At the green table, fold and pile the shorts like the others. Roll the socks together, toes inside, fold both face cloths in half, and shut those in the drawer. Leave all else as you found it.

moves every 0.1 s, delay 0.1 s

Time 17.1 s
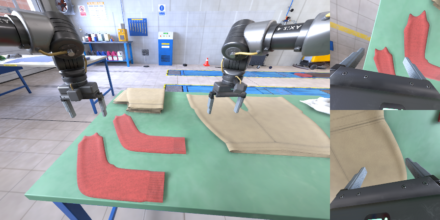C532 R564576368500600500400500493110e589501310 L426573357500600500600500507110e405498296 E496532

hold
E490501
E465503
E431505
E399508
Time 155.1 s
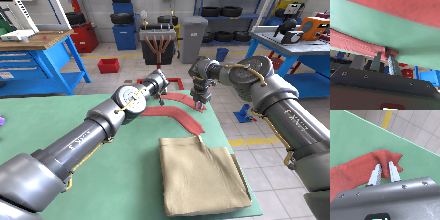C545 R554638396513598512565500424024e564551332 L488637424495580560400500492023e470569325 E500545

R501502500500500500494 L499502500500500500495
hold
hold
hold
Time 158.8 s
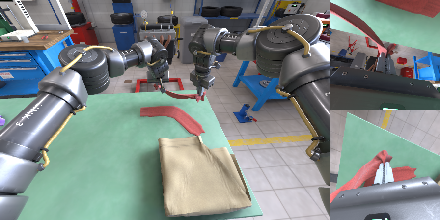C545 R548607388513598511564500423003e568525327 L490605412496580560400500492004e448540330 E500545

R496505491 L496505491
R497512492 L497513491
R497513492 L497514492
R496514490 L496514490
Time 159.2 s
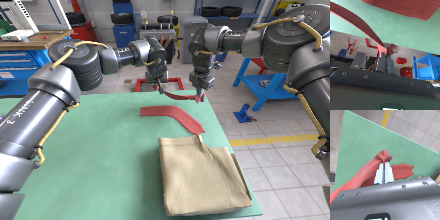C545 R546609384513599511564500424003e571525327 L489608408496580560400500493004e444541330 E500545

R495515488 L494514488
R494515487 L494516486
R494516487 L494517487
R495516487 L495516487
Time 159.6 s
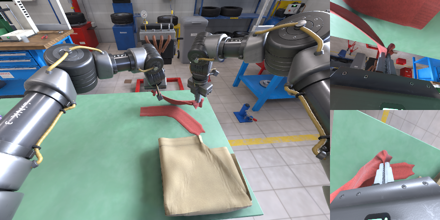C545 R544615379513598512564500424003e574528328 L487614403496580560400500492004e439544331 E500545

R495516487 L495515487
R494515486 L495515487
R494514486 L494515487
R495514487 L494514487
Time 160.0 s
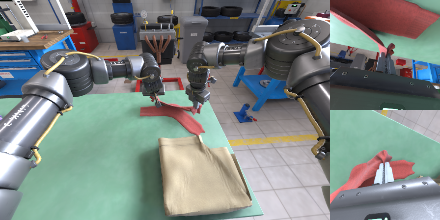C545 R542622374513598511564500424003e576531328 L485620398496580560400500492004e434547332 E500545

R495514487 L494514487
R495514487 L495514487
R494514486 L494514487
R494514486 L494514485
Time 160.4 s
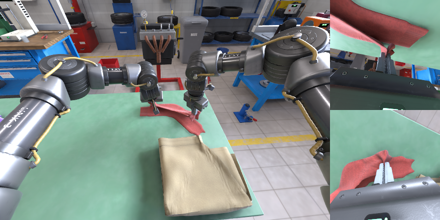C545 R540627368513598511564500423003e576535329 L482626392496580560400500492004e431550332 E500545

R493514484 L493515484
R493515483e496506502 L493515483
R493514484 L493514484
R496508490 L496508490
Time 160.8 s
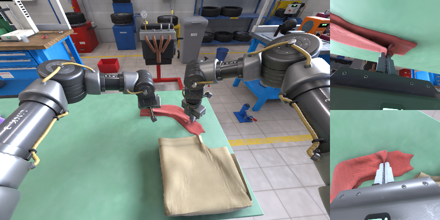C545 R537634362513598511564500424003e576538330 L479632386496580560400500492004e427554331 E500545

R499503496 L498504496
hold
hold
hold
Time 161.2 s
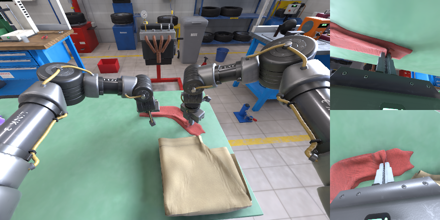C545 R536635360513599511564500424003e576538330 L479634384496580560400500492004e427555331 E500545

R500499499499499499500
R500495499496499497500
R501490499493500494500e478488499
R501486499491500492500e469484498
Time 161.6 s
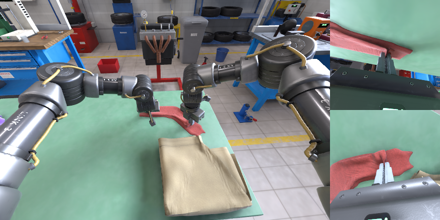C545 R536634360515599508565496424003e572536330 L479634384496580560400500492004e426555331 E500545

R500485499491500491500e468486497
R500485498490500492500e466490497
R502487498490500492500e464492496
R505492496489500490500e460497495
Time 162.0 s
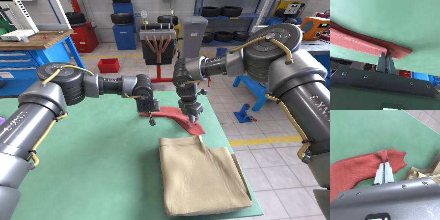C545 R537628359527596495564478426003e558531328 L479634384496580560400500492004e427554331 E500545

R506498493487500488500e454506494
R506502492486500487500e450516493
R506502492487500488500
R503501495492500493500
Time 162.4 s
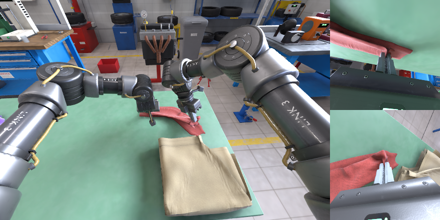C545 R539627357541588478558456432003e539537326 L479634384496580560400500492004e427554331 E500545

hold
hold
hold
hold
